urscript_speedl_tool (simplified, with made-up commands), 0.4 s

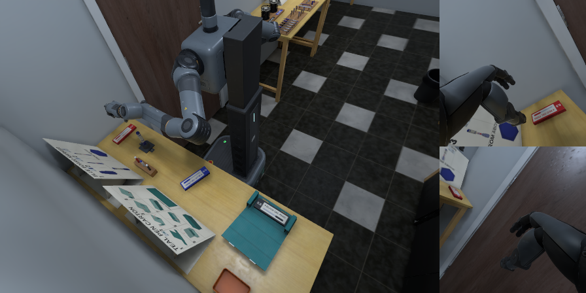R -289 885 1292, -54 84 -3, -84 -54 -5, 64, tips 16 6 124, 27 87 125, 6 87 125, -13 40 66. L -599 772 784, -39 89 24, 76 46 -46, 73, tips 17 -2 123, 28 -91 125, 6 -92 125, -13 -40 67. Base. Camera 1021, -8 81 58, 99 10 0

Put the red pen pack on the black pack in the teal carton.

right: speedl(in_tool([0.000, 0.000, 0.000, 0.00, 0.00, 0.00]), a=5)
right: rq_move(84)
right: set_thumb([0.000, 0.000, 0.000])
right: set_index([0.000, 0.000, 0.000])
right: set_middle([0.000, 0.000, 0.000])
right: set_ring([0.000, 0.000, 0.000])
left: speedl(in_tool([0.004, -0.016, 0.090, -0.21, 0.04, 0.03]), a=5)
left: rq_move(62)
left: set_thumb([0.000, 0.000, 0.000])
left: set_index([0.000, 0.000, 0.000])
left: set_middle([0.000, 0.000, 0.000])
left: set_ring([0.000, 0.000, 0.000])
set_base([0.000, 0.000, 0.000])
